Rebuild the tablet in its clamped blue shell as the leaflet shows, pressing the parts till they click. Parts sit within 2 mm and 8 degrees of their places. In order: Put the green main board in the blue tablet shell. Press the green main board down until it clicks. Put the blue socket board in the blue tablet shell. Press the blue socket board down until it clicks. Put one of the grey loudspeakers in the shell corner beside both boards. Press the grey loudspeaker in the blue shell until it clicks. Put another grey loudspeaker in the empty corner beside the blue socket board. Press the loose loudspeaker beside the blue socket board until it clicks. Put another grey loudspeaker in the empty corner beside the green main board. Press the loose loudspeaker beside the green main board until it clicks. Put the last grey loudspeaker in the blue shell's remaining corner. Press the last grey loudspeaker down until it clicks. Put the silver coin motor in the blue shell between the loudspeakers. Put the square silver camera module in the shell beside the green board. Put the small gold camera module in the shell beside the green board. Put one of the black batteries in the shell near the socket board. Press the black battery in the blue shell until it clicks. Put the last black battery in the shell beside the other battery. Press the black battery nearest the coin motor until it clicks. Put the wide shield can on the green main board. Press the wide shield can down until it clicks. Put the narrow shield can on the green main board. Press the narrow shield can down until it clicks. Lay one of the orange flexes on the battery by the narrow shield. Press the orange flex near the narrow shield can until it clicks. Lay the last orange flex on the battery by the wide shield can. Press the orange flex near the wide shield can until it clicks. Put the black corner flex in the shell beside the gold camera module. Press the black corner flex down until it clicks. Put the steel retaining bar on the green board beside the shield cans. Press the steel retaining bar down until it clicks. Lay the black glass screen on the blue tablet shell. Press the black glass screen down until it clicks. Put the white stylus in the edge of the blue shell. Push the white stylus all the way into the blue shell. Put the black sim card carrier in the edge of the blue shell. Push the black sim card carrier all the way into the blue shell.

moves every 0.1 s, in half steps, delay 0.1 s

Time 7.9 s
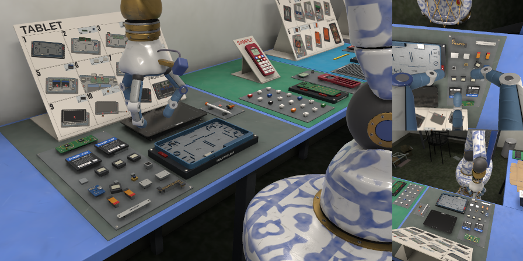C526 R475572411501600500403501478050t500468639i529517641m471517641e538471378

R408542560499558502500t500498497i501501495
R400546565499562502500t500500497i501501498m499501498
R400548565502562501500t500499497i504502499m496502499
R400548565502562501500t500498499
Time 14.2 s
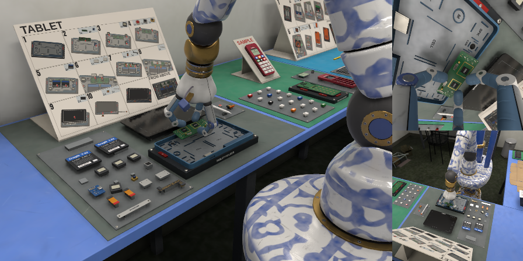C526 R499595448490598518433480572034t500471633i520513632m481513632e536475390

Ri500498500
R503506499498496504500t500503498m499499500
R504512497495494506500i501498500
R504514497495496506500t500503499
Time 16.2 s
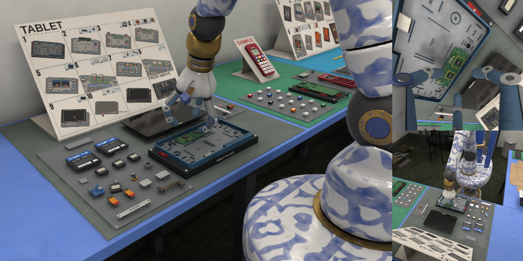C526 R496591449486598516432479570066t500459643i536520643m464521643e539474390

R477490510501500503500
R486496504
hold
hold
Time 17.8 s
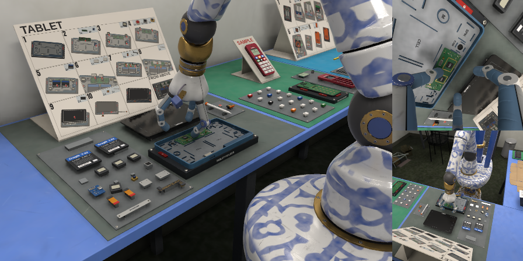C526 R493596450486598514432480571065t500462641i536521644m464521644e535477394

Rt500493504
R495520504t500492505
R495510504
R495496504t500491505
R496478500t500491504
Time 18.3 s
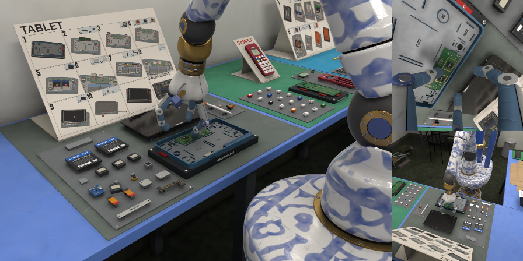C526 R493595450487598514432480571066t500460644i536521644m464521644e535477393

R493464492504502505500t500498499i498499497m502499497
R483468473503508499500t500509492i493496490m507496490
R467488451502514492500t500512490i490494489m510494489
R449504426502522488500t500513488i490495491m510494491
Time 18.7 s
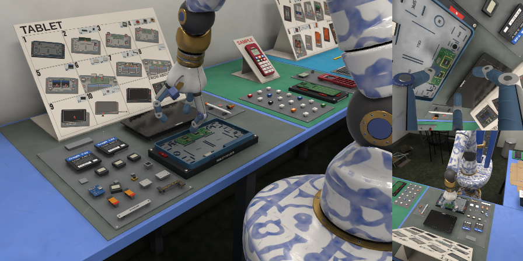C526 R490590447487598516435479573059t500460642i531518639m468518639e535475387

R436508407503526486500t500510493i491495496m509495496
R428510397504530484500t500507496i492495499m508495499
R428512392505532482500t500504499i490494500m510494500
R426512391506532480500t500503499i496497500m505497500
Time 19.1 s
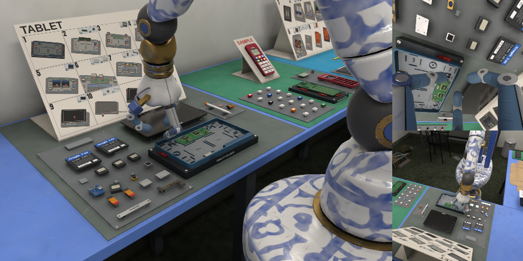C526 R477591428501598520448483584035t500472633i521512633m479512633e523478374

R427512394507530483500t500505500i495497500m505497500
R432512401506528485500t500507500
R441510410507526486500t500505500
R450508427507522488500t500505500
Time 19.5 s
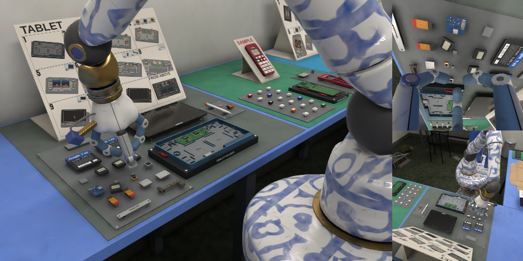C526 R463593407517596523465484592022t500478633i516509633m485509633e510487363

R461506441505516491500t500504500m501500500
R475504462503510495500t500502499i496498498m504498498
R485504476502506496500t500506496i490494493m510494493
R492502489t500502500i500501500m500501500
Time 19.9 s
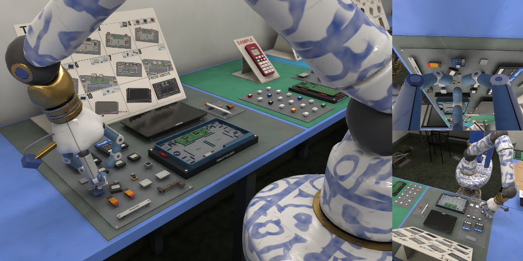C526 R455594396526593525474482595016t500482632i513507632m487508632e504492358

Rt500501501i503502502m497502502
R500500500
hold
Rm499500500
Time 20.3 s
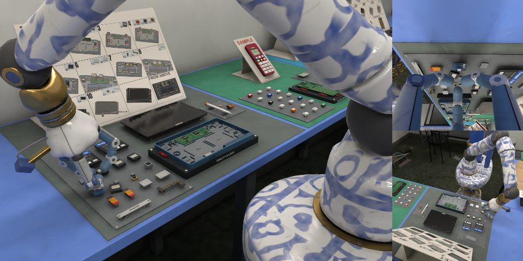C526 R455594395526593525474482595016t500484632i514508633m486508633e504493358

hold
hold
R499498502
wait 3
R502512505500502500500
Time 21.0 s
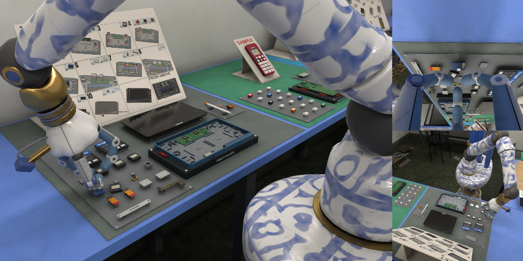C526 R455594396526593525474482595017t500484633i514508633m486508632e504493358

R503522508503502499500e488514493
R501528507e486516493
R501526503e488514496
R501522503
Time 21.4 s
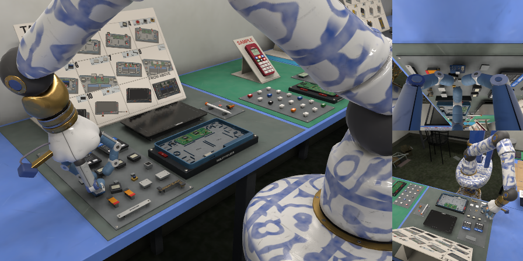C526 R455599397527593526475481595017t500484633i514508633m486508632e501496357

R500518500
hold
hold
Rt500502500i498498500m502499500
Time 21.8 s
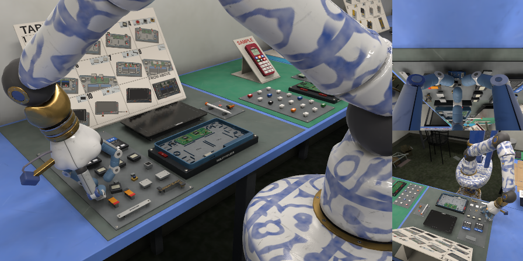C526 R455601397527593526475481595016t500484632i514509632m486508632e501497357

Rt500504500i496497500m504498500
hold
Rt500499500i497497500m504498500
R500502500i497497500m504498500
Ri501499500m504498500
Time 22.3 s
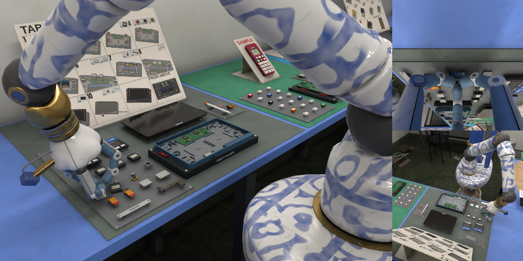C526 R455601397526593526475481595009t500486632i510507632m490506633e501497357

Rm504497500
Rt500499501m504497500
Rt500500501i499499500m501499499
Rt500501500i497498499m501499498
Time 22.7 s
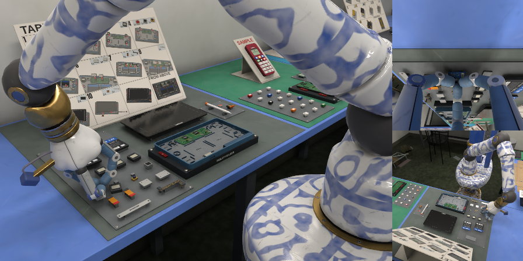C526 R455601397527593526475481595006t500485631i510507632m494503633e501497357

hold
R500502500t500501500i497497499m501500499
hold
hold
R500492500
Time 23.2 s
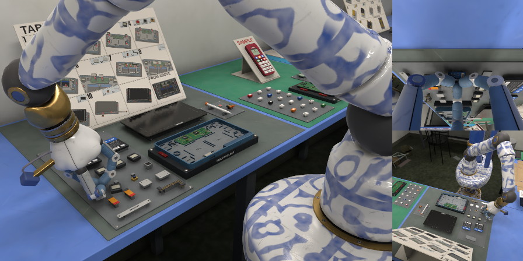C526 R455601397527593526475481595005t500486632i509507633m495503631e501497357

R500482500
R502464501t500502499i498497498
R508456506m501500500
R525466522
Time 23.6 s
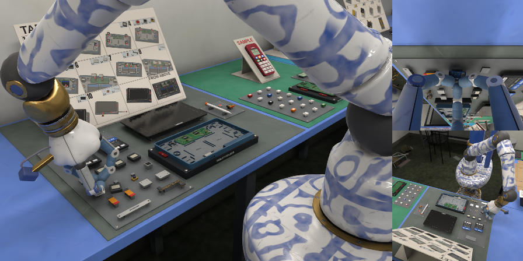C526 R455596397526593526475481595005t500485632i508506633m495503631e503493357

R543482538
R565492557
R584496571
R597498582
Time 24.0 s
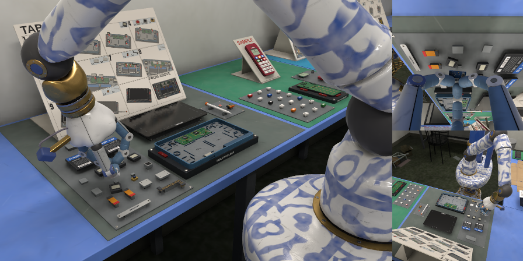C526 R466593406526593525475481595005t500485632i508506633m495503631e510487362

R599500586
R601500587500502500500
R601500587
R601498587500500500500
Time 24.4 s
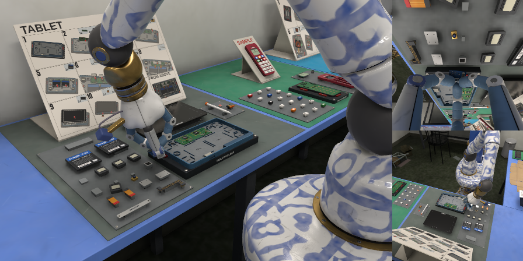C526 R487593424526593524476482595004t500485632i508506633m495503631e518480370

R599498586
R599498586
R598500585
R587500575502500501500
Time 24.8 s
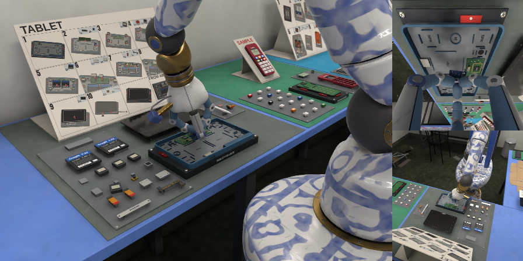C526 R508593441526594524476482595004t500486632i509506633m495503631e525478379

R577500565
R559500551
R543502538
R524510519
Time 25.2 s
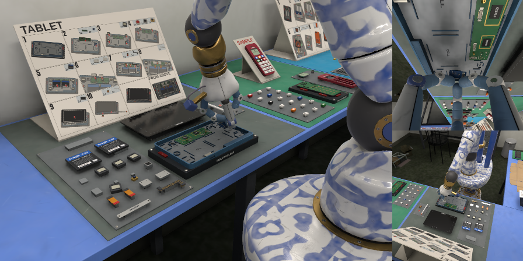C526 R523593454525594524476482595005t500485632i509506633m495503631e528477385

R510516507500500500500
R502512501
hold
hold
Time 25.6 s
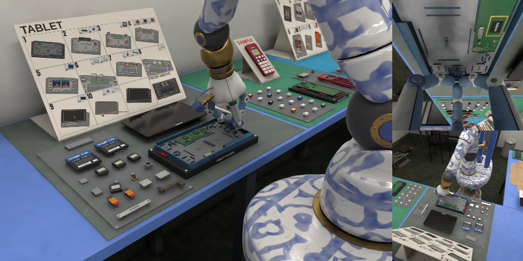C526 R525596455526594524476482595005t500485632i509506633m495503631e527478387

hold
Rt500503499i499496498
R500500500497498501500
R499502502495494502500
R499502502492490503500
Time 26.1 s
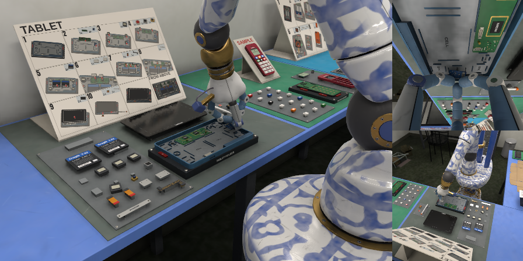C526 R525596455525594523475483595005t500486633i509506633m495503631e528478388

R499504502489486503500
R499504502489486503500
R499506502491486504500
R497508501493490505500
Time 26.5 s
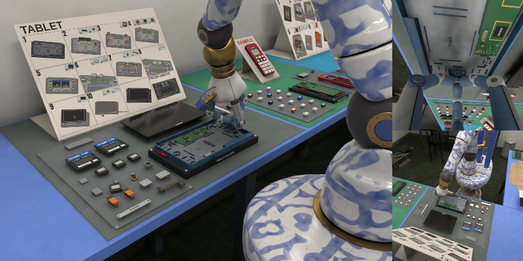C526 R524597456521596519466489593005t500486633i509506633m495503631e531478391

R500508500
R500508500498498499500t500501499i499498499
Rt500500501i500500501
Rt500499500i501500500m499501500
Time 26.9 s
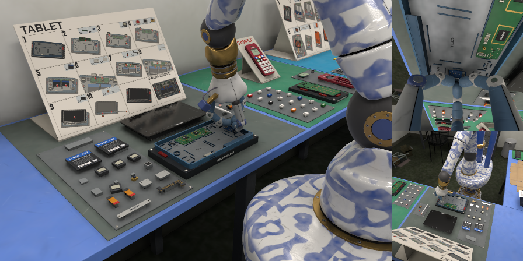C526 R524598455519597517463491592004t500486632i509507632m495503631e531478392

R502504501t500498501i502501501m498501500
Rt500496501i503501501m497502500
Rt500495501i504502501m497502500
Rt500490501i510505501m490506500
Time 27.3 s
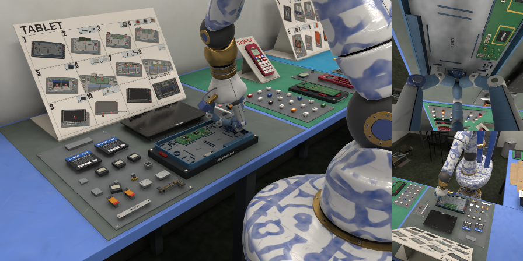C526 R524598456519597517462491592007t500485631i509507631m493504631e531478392

Rt500490502i511505502m490506501
Rt500491502i511505502
Rt500497501i503501500
Rt500503500i499499500
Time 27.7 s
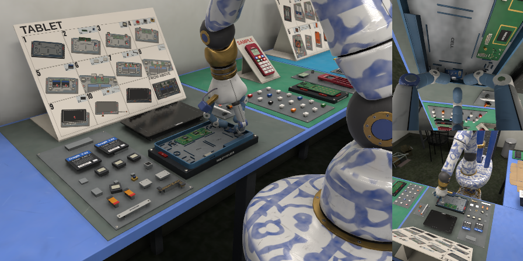C526 R524598456520597517463491592028t500475633i520512633m484509632e531479392

Rt500505500
hold
hold
hold
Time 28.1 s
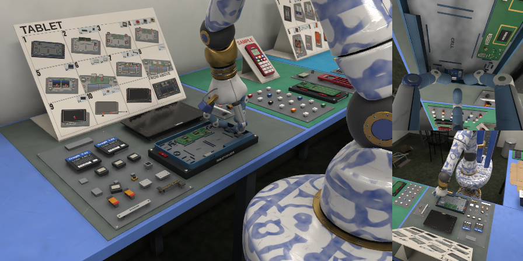C526 R524598456520597517463491592025t500479633i518510633m483510632e531479392

hold
R500498500
R500494500
R502488501
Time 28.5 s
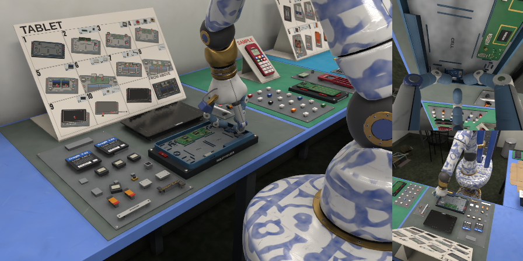C526 R524598456520597517463491592024t500480633i518510633m483510632e531478392

R502484501
R499480502501500503500
R496478503500500504500
R495480504500500509500t500494500i505503500m495503500
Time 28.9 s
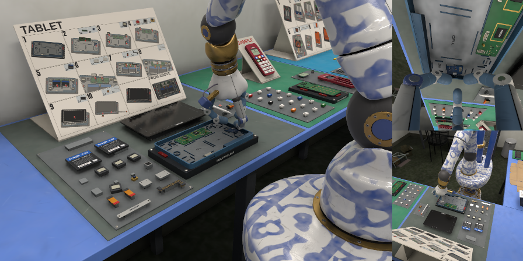C526 R524595456518597517463491592024t500480633i518510633m483510632e534477391

R491484509502498513500t500488500i510506499m490506500
R490486511502498517500t500486505i514508506m486508507
R487488511503498520500t500485510i515509511m485509512
R487492511503498520500t500488511i511506511
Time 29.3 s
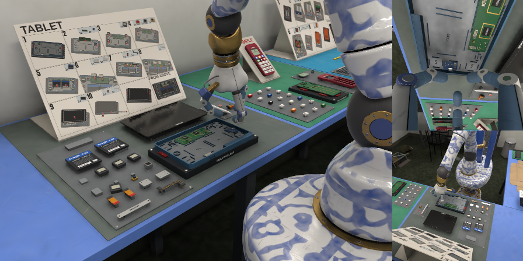C526 R522592458509598518463486592048t500468635i528516636m472516636e539474391

R487492511502498517500
R490492511502498517500
R490492511502498514500t500498501
R492494507502498510500t500500499
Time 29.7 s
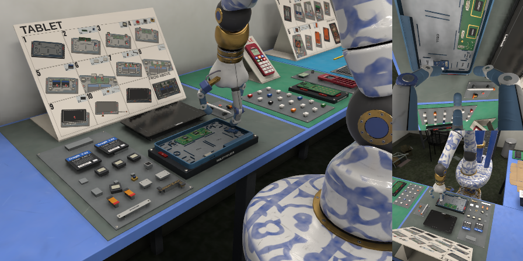C526 R519590460496598520464480591068t500458645i537521644m464521644e543473391

R495496504501500507500
R499498502502500505500
hold
hold
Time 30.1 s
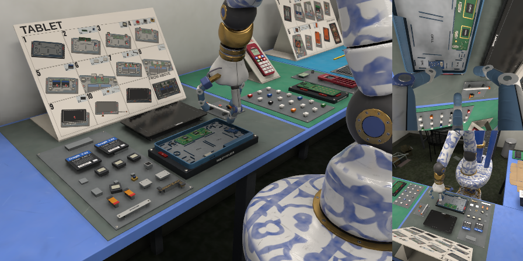C526 R518589461492597521465477591068t500458644i537521644m464521644e545473392

hold
hold
hold
R499500497
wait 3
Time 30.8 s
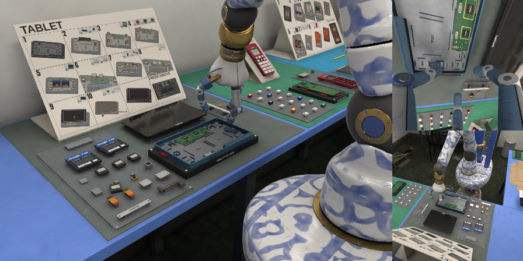C526 R518590460492597521465477591068t500458644i537521644m464521644e545473391

R510502494
R521506486
R528508481
R526510480
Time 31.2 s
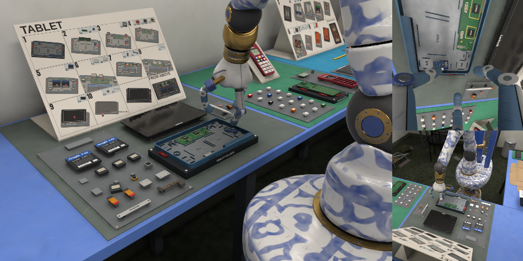C526 R522591458491597521465477591068t500458644i537521644m464521644e547472390

R518514487
R507518495
R503518499
R500516500
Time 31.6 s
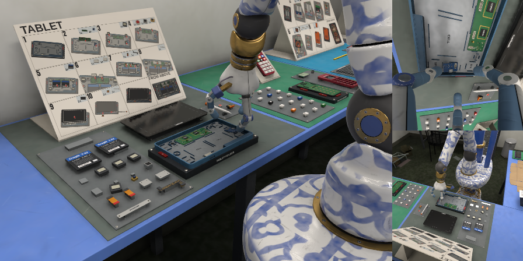C526 R524594456492597521464477591068t500458644i537521644m464521644e547472391

R500508500
hold
R498502504
R495502506500500500500t500499501
R494502508
